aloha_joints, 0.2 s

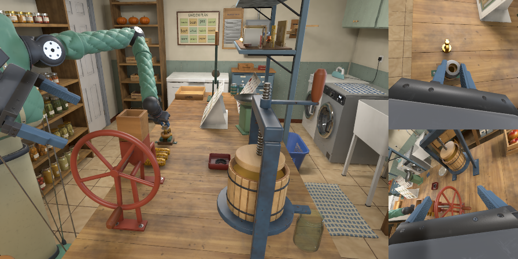R joints 77 54 -67 116 -93 50 32, 783 -111 486, 42 69 -59, 58 -70 -41, 110. L joints 9 98 -51 129 -137 87 151, 379 681 122, -11 64 -76, 98 17 0, 31. Torso joints 883. Base. Camera 1234 -358 650, -49 78 -39, 85 53 -1
[0.150, 1.703, -0.898, 2.246, -2.396, 1.524, 2.643, 0.28, 1.345, 0.938, -1.172, 2.016, -1.627, 0.873, 0.563, 1.00, 0.883, 0.000, 0.000, 0.000]

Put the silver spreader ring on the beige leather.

[0.146, 1.695, -0.901, 2.241, -2.405, 1.524, 2.646, 0.00, 1.345, 0.939, -1.171, 2.017, -1.626, 0.873, 0.563, 1.00, 0.883, 0.000, 0.000, 0.000]
